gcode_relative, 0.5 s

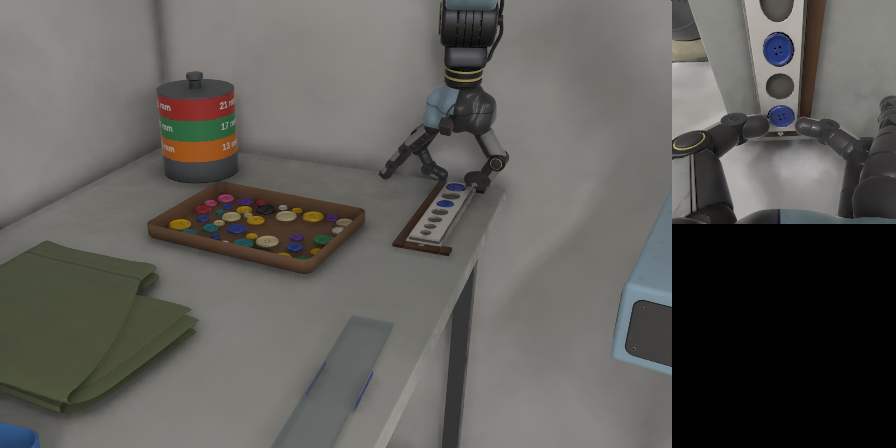R 527 -273 28, 5 -11 -99, 100 9 4, 28, tips 0 -29 157, 30 115 164, 0 23 160, -30 116 164. Base. Camera 108 836 479, 46 -78 -42, -86 -51 0

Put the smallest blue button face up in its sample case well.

G91 G1 X6.1 Y59.9 Z36.8 A5.9 B-9.8 C3.3 S33.0
M100 (thumb) 0.0 1.2 1.0
M100 (index) 0.0 6.4 -5.4
M100 (middle) 0.0 1.7 0.0
M100 (ring) 0.0 6.4 -4.8
